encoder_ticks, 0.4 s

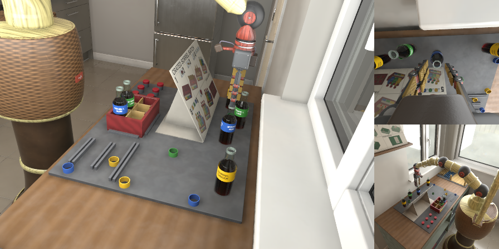R joints 8 58 17 46 0 59 -2, 826 -104 204, 0 0 -100, -10 -100 0, 48. Torso joints 411. Base. Camera 747 -1034 649, -7 84 -53, 99 14 9
2134,2704,2237,2573,2049,2723,2026,48,411,0,0,2048

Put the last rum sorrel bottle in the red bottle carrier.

2135,2709,2239,2571,2050,2714,2025,48,411,0,0,2048
